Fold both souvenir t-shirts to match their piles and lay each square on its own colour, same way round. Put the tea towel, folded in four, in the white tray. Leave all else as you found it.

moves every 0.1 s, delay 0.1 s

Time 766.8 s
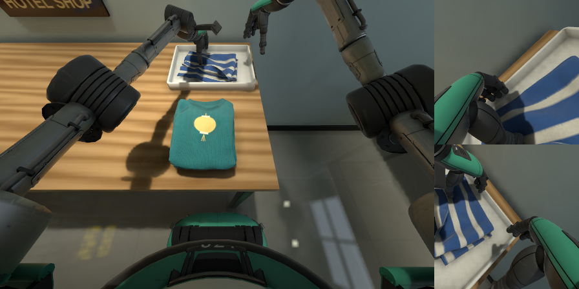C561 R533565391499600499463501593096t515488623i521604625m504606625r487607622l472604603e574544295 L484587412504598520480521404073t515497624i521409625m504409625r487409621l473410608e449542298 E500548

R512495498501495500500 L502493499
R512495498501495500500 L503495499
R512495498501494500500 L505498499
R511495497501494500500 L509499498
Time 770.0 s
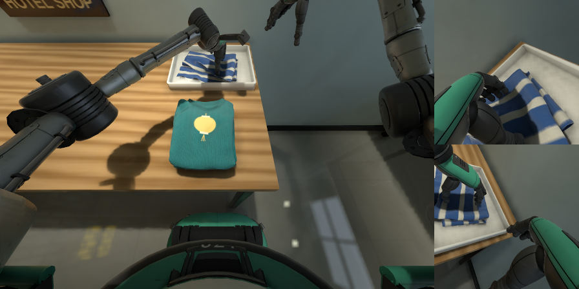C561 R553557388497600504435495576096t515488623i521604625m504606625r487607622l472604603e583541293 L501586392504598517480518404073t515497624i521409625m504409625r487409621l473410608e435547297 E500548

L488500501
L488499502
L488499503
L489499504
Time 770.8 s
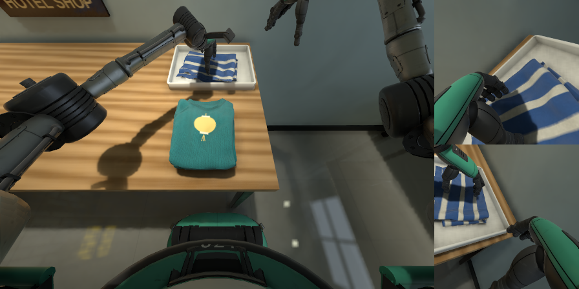C561 R553557388497600504435495576096t515488623i521604625m504606625r487607622l472604603e583541293 L492586394504598517480518404073t515497624i521409625m504409625r487409621l473410608e431547296 E500548

hold
hold
L500494500t500502500i500498500m500498500r501498500l500498500
L500486500t500503500i500497500r501497500
L500477499t500508500i500492500m500492500r500492500l500493497
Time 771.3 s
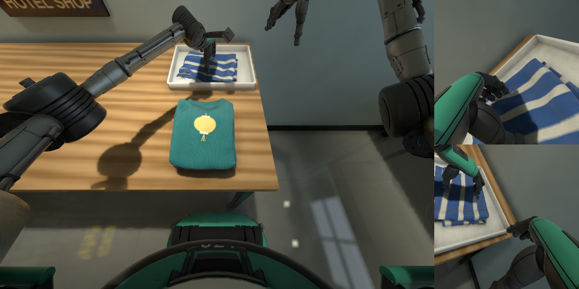C561 R553557388497600504435495576096t515488623i521604625m504606625r487607622l472604603e583541293 L492585394504598517480518404075t514498624i521408625m504408625r487408621l472408608e431546296 E500548

L498473499t501512499i500491500m500488500r500489500l500491496
L492472498499502501500t501511499i500492500m500488500r500492500e492486502
L485475496498503501500i500496500r500494500l500493497e486487500
L478480495498504501500i500497499r500496500l499495497e482491497
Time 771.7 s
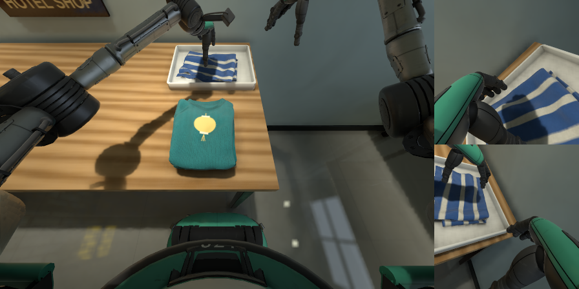C561 R553557388497600504435495576096t515488623i521604625m504606625r487607622l472604603e583541293 L490574393503599516478517404096t515511623i521397625m504395625r488397622l472400605e427541297 E500548

L475483494498505501500i500498499e481493496
L473485494497506501500
L473486494497506501500
L473486494498506501500
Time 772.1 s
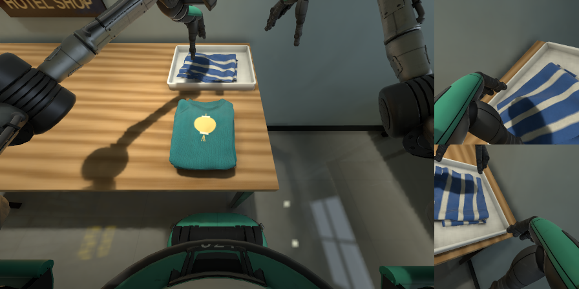C561 R553557388497600504435495576096t515488623i521604625m504606625r487607622l472604603e583541293 L479567391503599513471513405096t516512623i521399626m504394625r488393622l472399604e419539295 E500548

L473487493498506501500
L473488493497506500500
L473488492497506500500
L472490492498506501500
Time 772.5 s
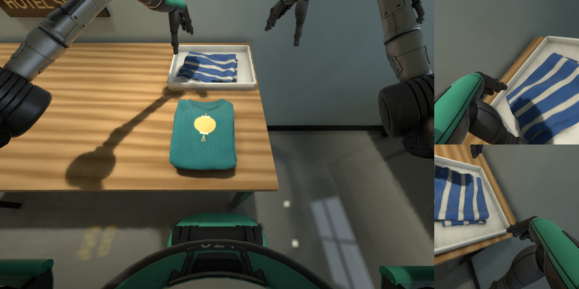C561 R553557388497600504435495576096t515488623i521604625m504606625r487607622l472604603e583541293 L468562388503600509462510408096t516512623i521399626m504394625r488393622l472399604e412537292 E500548

L473491492499507501500
L477494494499506501500
L483496496499504500500
L491498497499502500500
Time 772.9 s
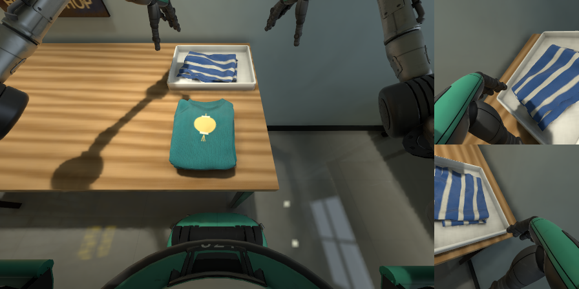C561 R553557388497600504435495576096t515488623i521604625m504606625r487607622l472604603e583541293 L457559385503600507454508411096t516512623i521399626m504394625r488393622l472399604e406537289 E500548

hold
hold
hold
R501496496501502501500 L498496497501499500500i500495498
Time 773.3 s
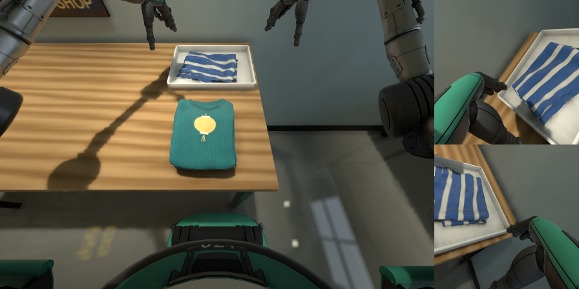C561 R553557388497600504435495576096t515488623i521604625m504606625r487607622l472604603e583541293 L456558385503600507453507412096t516512623i521399626m504394625r488393622l472399604e406537289 E500548

R501492492502503501500 L495492492502498499500
R502488486503505502500 L492486487503498499500
R502484482504506503500 L489483484503498498500e480496487
R502483481504507503500 L488482483504497498500
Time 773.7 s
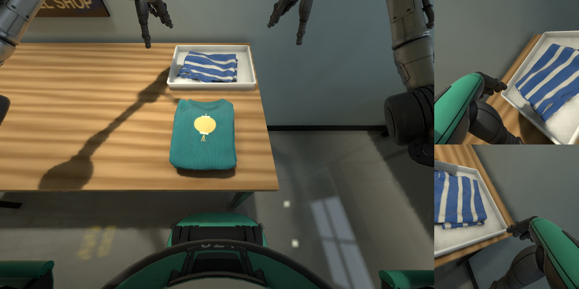C561 R554553383495599509441490580096t515488623i521604625m504606625r487607622l472604603e589545289 L453553380504599511456511411096t516512623i521399626m504394625r488393622l472399604e400536285 E500548

R502483481504507503500 L488482483504497498500
R502483481504507503500m500501500 L488482483504497498500
R502484481504507504500 L488483482503498498500
R501484481504507503500 L488482482504498498500
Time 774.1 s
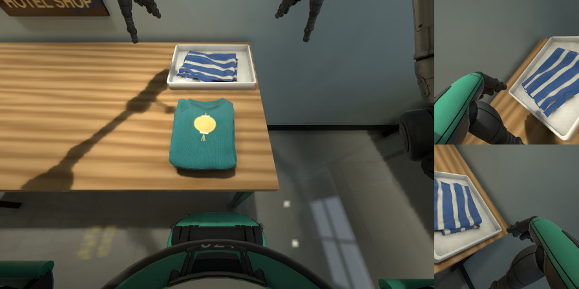C561 R554545375491598516450482585096t515488623i521604625m504606625r487607622l472604603e596549283 L448546373507598517460518410096t516512623i521399626m504394625r488393622l472399604e392535278 E500548

R501484482503507503500e514501488 L488483483504497498500
R501487485503505502500 L490486487503498498500
R501490489502504501500 L494490490502499499500
R501496495501502501500 L497495495
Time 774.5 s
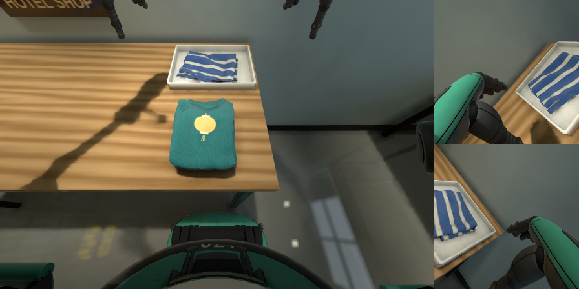C561 R554540369490597522458476588096t515488623i521604625m504607625r487607622l472604603e601550279 L444540368508597523464524410096t516512623i521399626m504394625r488393622l472399604e386534272 E500548

hold
R500500500
L500499500
hold
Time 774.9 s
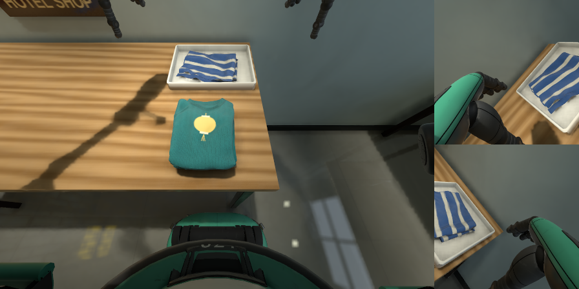C561 R554540369490597522459476588096t515488623i521604625m504607625r487607622l472604603e601550278 L443539367508597522464524410096t516512623i521399626m504394625r488393622l472399604e386534272 E500548

hold
hold
hold
hold
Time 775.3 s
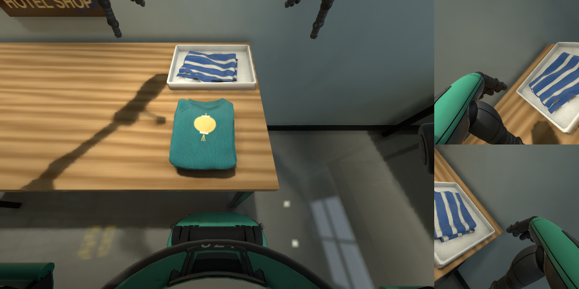C561 R554540369490597522459476588096t515488623i521604625m504607625r487607622l472604603e601550278 L443539367508597522464524410096t516512623i521399626m504394625r488393622l472399604e386534272 E500548

hold
hold
hold
hold
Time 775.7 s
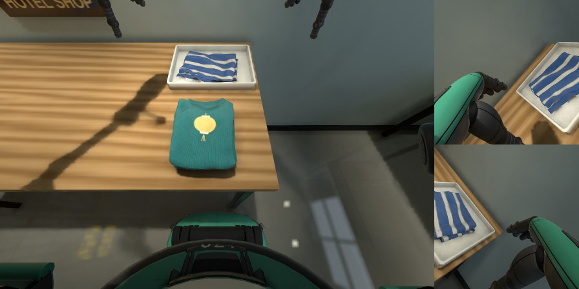C561 R554540369490597522459476588096t515488623i521604625m504607625r487607622l472604603e601550278 L443539367508597522464524410096t516512623i521399626m504394625r488393622l472399604e386534272 E500548

done
